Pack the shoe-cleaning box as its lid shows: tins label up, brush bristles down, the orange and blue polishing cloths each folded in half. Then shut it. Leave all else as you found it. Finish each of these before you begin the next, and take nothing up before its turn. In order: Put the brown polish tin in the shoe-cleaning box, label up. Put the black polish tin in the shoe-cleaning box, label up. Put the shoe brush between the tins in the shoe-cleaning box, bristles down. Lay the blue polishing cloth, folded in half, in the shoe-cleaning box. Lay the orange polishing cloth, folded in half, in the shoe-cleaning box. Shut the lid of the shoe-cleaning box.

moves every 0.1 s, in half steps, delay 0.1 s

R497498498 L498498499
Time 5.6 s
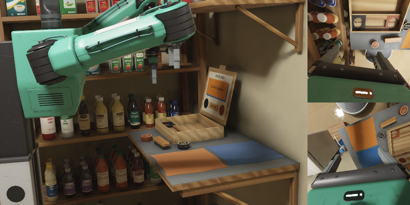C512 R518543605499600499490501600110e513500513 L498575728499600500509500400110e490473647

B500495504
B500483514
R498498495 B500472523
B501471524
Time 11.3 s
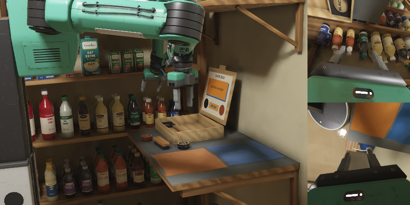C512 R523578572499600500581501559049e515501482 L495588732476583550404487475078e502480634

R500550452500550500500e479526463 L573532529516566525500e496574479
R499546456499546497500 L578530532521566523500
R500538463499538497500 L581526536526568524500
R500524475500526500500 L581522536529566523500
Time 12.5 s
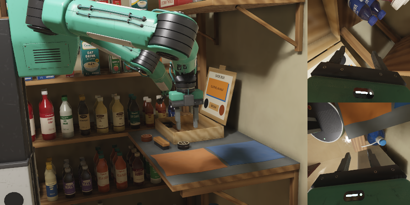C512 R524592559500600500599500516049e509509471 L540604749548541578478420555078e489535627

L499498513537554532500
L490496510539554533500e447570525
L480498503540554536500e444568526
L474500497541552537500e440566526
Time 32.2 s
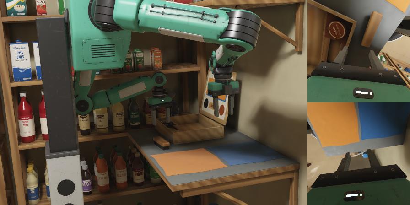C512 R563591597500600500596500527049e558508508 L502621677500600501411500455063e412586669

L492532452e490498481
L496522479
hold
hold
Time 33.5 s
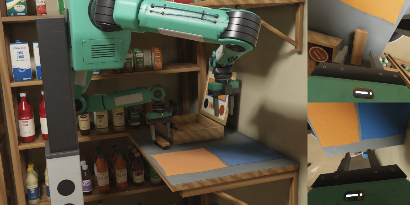C512 R563591597500600500596500527049e558508508 L501635665500600500407500463063e409585666

L500518500
hold
L497498501
L497494501
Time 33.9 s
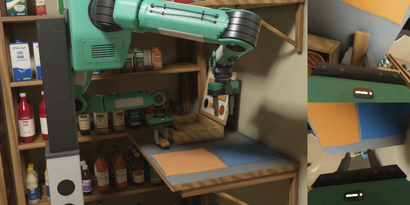C512 R563591597500600500596500527049e558508508 L501640665500600500407500464035e409585666

L497472501
L497448501500500500504e506500494
L496426503e511502492
L499416506
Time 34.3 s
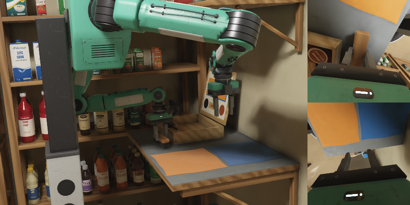C512 R563591597500600500596500527049e558508508 L501634665500600500407500464035e409585666

L508426527500502500500
L517446551
L527472575500504500500
L533492589500506500500
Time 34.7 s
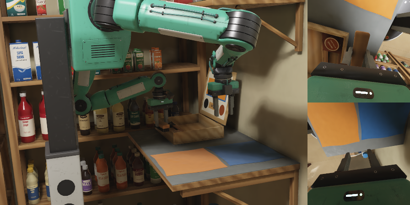C512 R563591597500600500596500527049e558508508 L504618671500600500407500464035e414586670

L535500597500506500500e543500554
L536498596500506500500e542498551
L535498593501506498500e542496556
L532504587501506498500e537494553
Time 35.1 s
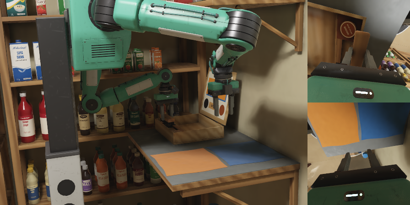C512 R563591597500600500596500527049e558508508 L512618691500600499405499469035e423586682

L524522564
L514540537503502499500
L505546516503502499500
L501542503
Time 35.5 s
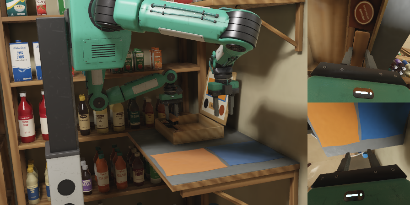C512 R563591597500600500596500527049e558508508 L517623706500600500404500472035e428585690

L497526496
hold
hold
hold
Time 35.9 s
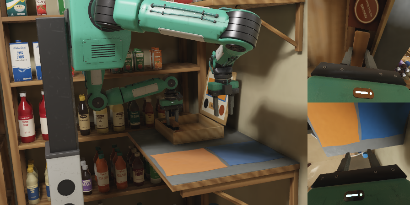C512 R563591597500600500596500527049e558508508 L517629706500600500404500472035e427585690

L498500499
L500504500
L500508500
L498508499
L498508499
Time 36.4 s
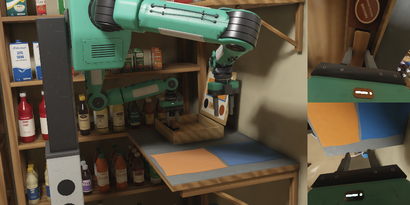C512 R563591597500600500596500527049e558508508 L518630706500600500404500472035e427585690

L498510499
L498510499
L498508499
L500508500
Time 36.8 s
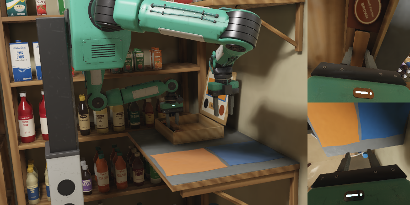C512 R563591597500600500596500527049e558508508 L518633706500600500404500472035e427585689

L500508500
L498498499
hold
hold
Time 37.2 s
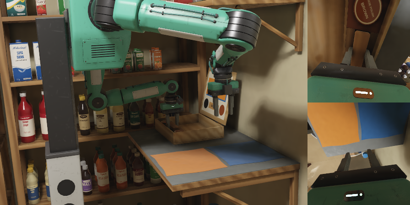C512 R563591597500600500596500527049e558508508 L518634706500600500404500472035e427585689

hold
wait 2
R519520504 L497496501500502500510
R541544509500502500500 L497494501500502500511
R557564513 L500482500
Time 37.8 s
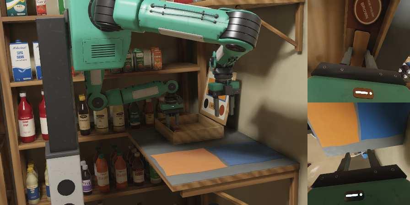C512 R565593598500600500596500527049e558509509 L518633706500600500404500473046e427585690

R567574515500502500500 L501466498
R571582517 L507446492
R574582516501504498500 L520434481
R572580515 L551452458
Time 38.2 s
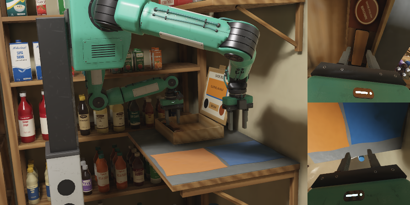C512 R580609601499600500597501525049e559517518 L519626706500600500404500473046e428585691

R570578514499502497500 L582478436499502502500e590506470
R559566513499502497500 L596492427e602502461
R545548509501502498500 L599496425500502500503e599494462
R523524504 L598496422499504497500e598488461
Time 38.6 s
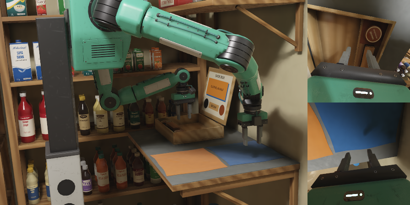C512 R595627605500600500597501523049e559527531 L535620694499600500404499474046e445586686

R505504503 L597496421e599482459
L596496423500502500500e599476459
L598496422500502500500e601470458
L599498425e597462458
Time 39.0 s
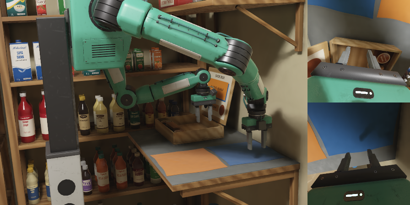C512 R598630605500600500597500523049e558529534 L558620677499600500403499476049e467582677

L597502426499504497500e595456457
L584518435
L566534448
L543540464
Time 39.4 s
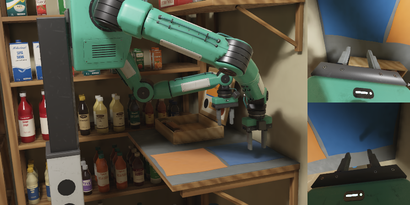C512 R598630605500600500597500523049e558529534 L579622661500600500402500478049e487573668

L524538481
L508524493
hold
L496498503500500500500
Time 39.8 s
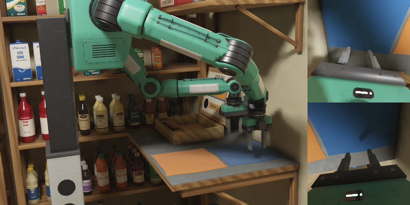C512 R598630605500600500597500523049e558529534 L586630655500600500402500478049e494569664

hold
hold
L497500501
hold
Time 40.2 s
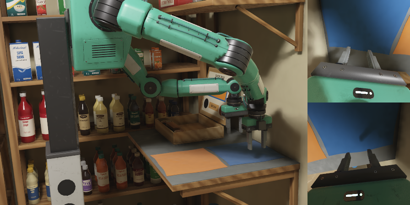C512 R598630605500600500597500523049e558529534 L586630655500600500402500478049e494569665

hold
R496498503
hold
hold
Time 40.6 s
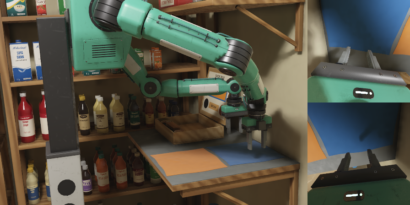C512 R598630606500600500597500523049e558529534 L586630655500600500402500478049e494569664

hold
R498516499500498500500 L494518503500498500500
R498536499500496500500 L488538505500496500500
R498546499500494500500 L484546507500494500500
R498542499 L487542507498494499500
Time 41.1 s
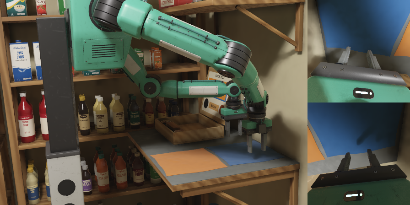C512 R598634605500600500597500524049e557531536 L585634656500600500403500477049e493569665

R497534498498498499500 L493532505
R497522501 L496522503
R497516501 L497516501
R498512499 L497512501
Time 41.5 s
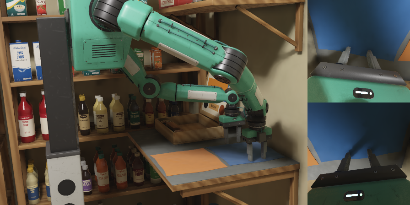C512 R598642605500600500596500526049e555536540 L584642657500600499403500474049e492570665

R498514499 L497506501
L500502500
hold
hold
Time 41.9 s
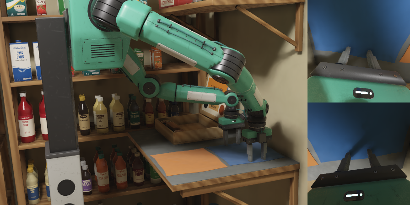C512 R598643605500600499596501526050e555536541 L583644657500600499403500474049e493569665

hold
hold
hold
L501500503
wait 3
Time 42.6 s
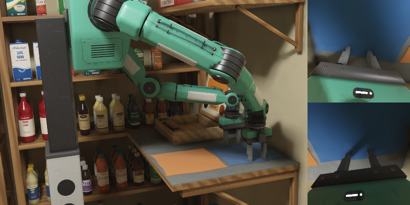C512 R598643605500600499596501526050e555536541 L583644657500600499403500474049e493569665

R498508499 L500502500
R498504499 L500506500
R498502499
L499506502501500498500
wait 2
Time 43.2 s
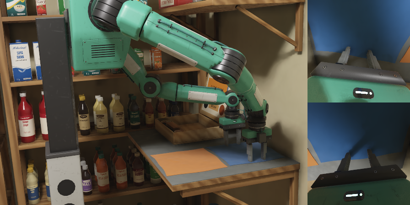C512 R598642605500600500596500526050e555536540 L583644657499600500403499474050e494569665

R498504499500498500490 L499504502501500498490
R498504499500498500490 L499504502501500498490
R498504499501500498490 L499502502499500497490
R498504499501500498490 L500502500499500497490
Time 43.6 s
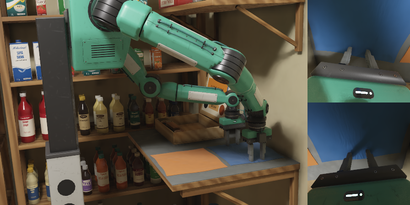C512 R598643605500600500596500527040e555536540 L583644657499600500403499474040e494569665

R498504499500500500490 L500504500501500498490
R500504500500500500490 L500504500501500498490
R500504500501500498490 L499502502500500500490
R500504500501500498490 L499502502500500500490
